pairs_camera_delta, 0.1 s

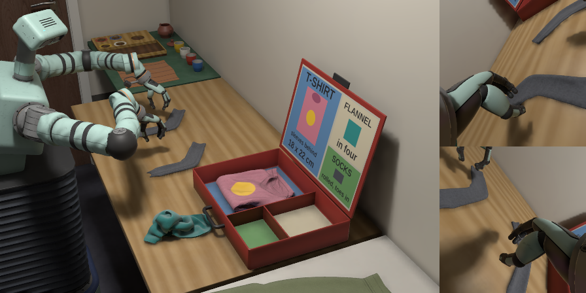R -236 -33 2068, 5 85 53, 86 -30 40, 32, tips 13 17 104, 17 61 105, 3 62 105. L -240 -157 2294, 3 86 51, -99 -4 12, 28, tips 13 -19 105, 18 -60 105, 3 -59 105. Base. Camera 1882, -2 -86 -51

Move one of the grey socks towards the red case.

R: position x=-12 y=-16 z=+26 rotation rx=+0.0 ry=-0.2 rz=+0.3 grip=-1 thumb thumb_x=+0 thumb_y=+0 thumb_z=+0 index index_x=+0 index_y=+1 index_z=+0 middle middle_x=+0 middle_y=+0 middle_z=+0 | L: position x=+14 y=-11 z=+16 rotation rx=+0.2 ry=+0.2 rz=+0.4 thumb thumb_x=+0 thumb_y=-1 thumb_z=+0 index index_x=+0 index_y=+0 index_z=+0 middle middle_x=+0 middle_y=+1 middle_z=+0 | base forward=+0 left=+0 turn_left=+0.0
